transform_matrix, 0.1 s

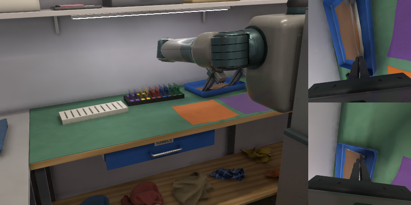R 703 -272 36, 56 5 -82, -82 -8 -57, 5. L 684 -73 34, 57 6 -82, -81 -8 -57, 5. Base. Camera -659 789 534, 87 -35 -34, -39 -92 -4
right matrix: 0.097 -0.820 0.564 0.703 -0.995 -0.083 0.051 -0.272 0.005 -0.567 -0.824 0.036; gripper: 0.005
left matrix: 0.097 -0.815 0.572 0.684 -0.995 -0.079 0.057 -0.073 -0.001 -0.575 -0.818 0.034; gripper: 0.005
base: 0.000 0.000 0.000

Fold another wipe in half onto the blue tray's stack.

right matrix: 0.097 -0.819 0.565 0.703 -0.995 -0.083 0.051 -0.272 0.005 -0.567 -0.824 0.035; gripper: 0.016
left matrix: 0.098 -0.814 0.572 0.684 -0.995 -0.079 0.057 -0.073 -0.001 -0.575 -0.818 0.034; gripper: 0.016
